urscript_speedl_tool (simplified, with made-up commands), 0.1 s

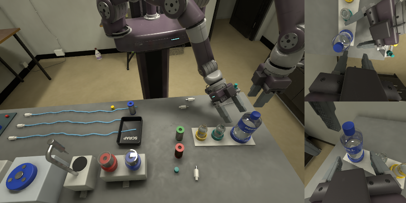R 306 494 340, 45 57 -69, -83 -1 -55, 82. L 352 409 346, 0 100 -1, 6 1 100, 42. Base. Camera 596, -5 75 66, 100 7 0

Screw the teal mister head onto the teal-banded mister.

right: speedl(in_tool([-0.096, 0.117, -0.116, -0.40, 0.03, 0.26]), a=5)
right: rq_move(87)
left: speedl(in_tool([-0.039, 0.102, 0.001, 0.00, -0.01, -1.88]), a=5)
left: rq_move(140)
set_base([0.000, 0.000, 0.00])
